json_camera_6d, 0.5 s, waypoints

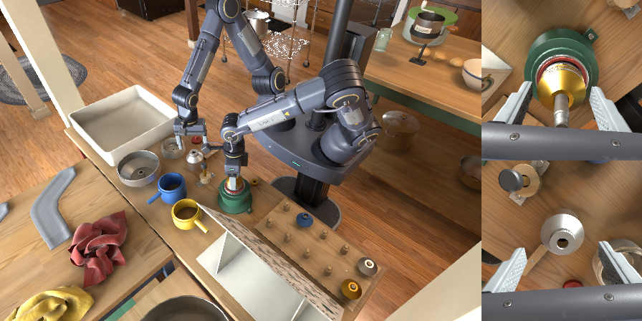R -186 -58 1133, 0 69 72, -100 0 0, 86. L -22 60 1000, 0 69 72, 8 -72 69, 68. Base. Camera 1670, 0 -69 -72
{"right": {"position": [-0.186, -0.058, 1.133], "rotation": [0.003, 0.723, -0.691, -1.000, 0.002, -0.003], "gripper": 0.086}, "left": {"position": [-0.022, 0.060, 1.000], "rotation": [-0.996, -0.061, 0.059, 0.085, -0.722, 0.687], "gripper": 0.068}, "base": [0.000, 0.000, 0.000]}

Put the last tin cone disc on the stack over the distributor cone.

{"right": {"position": [-0.186, -0.058, 1.133], "rotation": [0.003, 0.723, -0.691, -1.000, 0.002, -0.003], "gripper": 0.086}, "left": {"position": [0.145, 0.122, 0.942], "rotation": [-0.996, -0.061, 0.059, 0.085, -0.722, 0.687], "gripper": 0.072}, "base": [0.000, 0.000, 0.000]}
